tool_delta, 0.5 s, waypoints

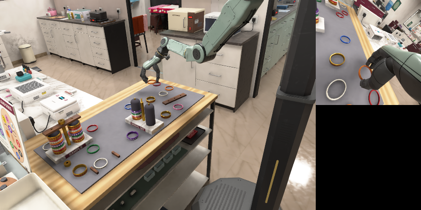R -91 624 1380, -1 100 0, -100 -1 -8, 54, tips 20 15 149, 28 89 150, 5 87 150, -16 81 145. Base. Camera 723, -4 51 86, 100 7 0

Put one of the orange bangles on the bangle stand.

R678553423500501453485t499504500i500500500m499497500r500501500 B500500500
